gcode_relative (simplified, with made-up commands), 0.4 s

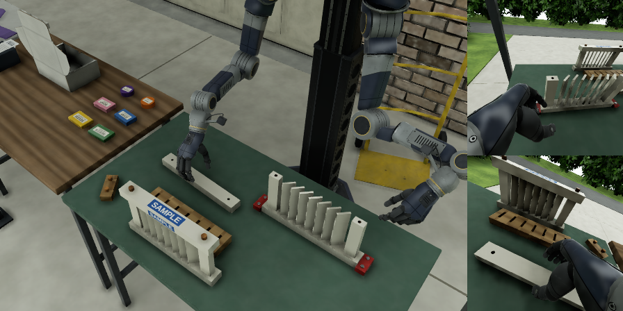R 555 -112 45, 2 29 -96, 100 -5 0, 63, tips 15 8 124, 21 85 126, 4 86 125, -12 86 122, -27 88 109. L 392 461 129, 11 -63 -77, -98 -17 0, 24, tips 15 -20 125, 15 -73 125, 6 -44 74, -10 -41 66, -21 -39 59. Base. Camera 1260 651 1109, -55 -47 -69, -64 77 -2

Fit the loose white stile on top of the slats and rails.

T1 G91 G1 X0.3 Y0.1 Z-7.6 A0.0 B0.0 C0.0 S62.2
T2 G91 G1 X0.3 Y0.0 Z0.1 A0.0 B0.0 C0.0 S23.1
